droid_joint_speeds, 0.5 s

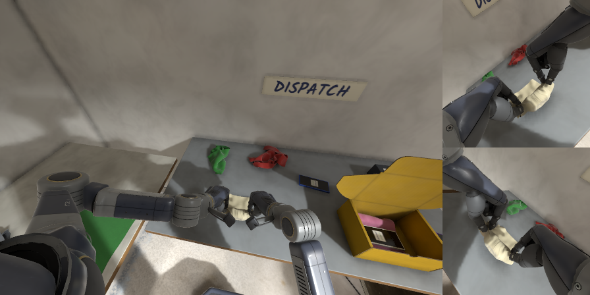R joints 15 -1 -32 119 10 -74 1, 412 -45 108, 5 21 -98, 93 34 12, 0, tips 15 39 126, 17 53 126, 7 45 63, -10 43 56, -22 42 51. L joints 47 69 -116 121 16 -59 84, 410 53 109, 7 -18 -98, -96 27 -12, 0, tips 17 -38 125, 16 -54 126, 7 -45 63, -10 -43 56, -22 -42 51. Torso joints 616. Base. Head 10 42. Camera 115 15 684, 73 13 -67, 17 -98 0

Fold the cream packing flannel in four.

[0.00, -0.05, 0.00, 0.02, -0.02, 0.02, -0.02, 1.00, 0.000, 0.000, 0.000, 0.000, 0.000, 0.000, 0.000, 0.000, 0.000, 0.000, 0.000, 0.000, 0.000, 0.000, 0.000, 0.01, -0.02, -0.03, 0.02, -0.04, -0.02, 0.02, 1.00, 0.000, 0.000, 0.000, 0.000, 0.000, 0.000, 0.000, 0.000, 0.000, 0.000, 0.000, 0.000, 0.000, 0.000, 0.000, 0.000, 0.000, 0.000, 0.000, 0.00, 0.00]
